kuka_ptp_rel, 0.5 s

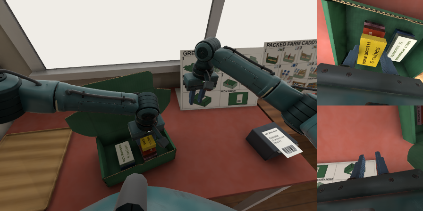R joints 65 35 -57 85 68 -104 35, 525 -217 170, -1 0 -100, -10 99 1, 26. L joints 87 10 -109 95 75 -74 105, 428 -7 86, 16 6 -99, -27 96 1, 51. Torso joints 439. Base. Head -8 44. Camera 111 -12 570, 71 -10 -70, -14 -99 0

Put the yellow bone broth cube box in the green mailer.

R: PTP_REL {A1 0.00, A2 0.00, A3 0.00, A4 -0.14, A5 0.01, A6 0.05, A7 -0.12}
L: PTP_REL {A1 -1.64, A2 -0.65, A3 -1.08, A4 -1.49, A5 -1.38, A6 1.27, A7 0.03}
L: GRIP(41.0)
